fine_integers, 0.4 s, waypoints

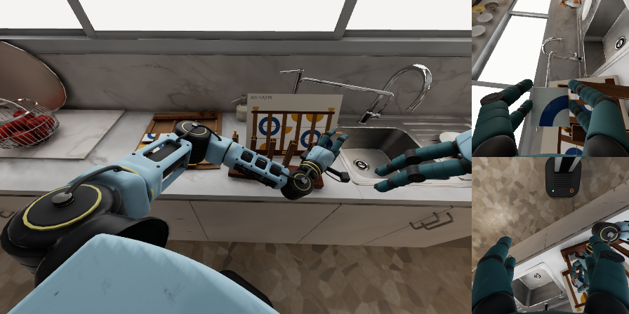R 380 -160 1306, 0 0 -100, 0 100 0, 112, tips 19 -66 131, 19 66 131, -19 66 131, -19 -66 131. L 609 -37 1171, 96 -26 6, 4 -10 -99, 51, tips 18 34 131, 19 -34 131, -19 -35 131, -19 35 131. Base. Head 32 49. Camera 121 40 1532, 56 35 -75, 52 -85 0
37994,-15957,130631,6,-31395,-13,11170,1857,-6586,13115,1857,6572,13120,-1857,6572,13121,-1857,-6570,13121,60894,-3727,117112,-11026,13171,-14997,5134,1833,3376,13118,1857,-3378,13109,-1857,-3498,13122,-1857,3547,13117,0,0,0,5501,8492

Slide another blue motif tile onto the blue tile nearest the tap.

37975,-15969,130634,8,-31395,-3,11170,1857,-6583,13116,1857,6567,13123,-1857,6567,13123,-1857,-6567,13123,60889,-3473,116980,-11022,13174,-14987,5167,1835,3407,13128,1857,-3402,13135,-1857,-1291,12607,-1857,1049,12518,6,11,3,5496,8492
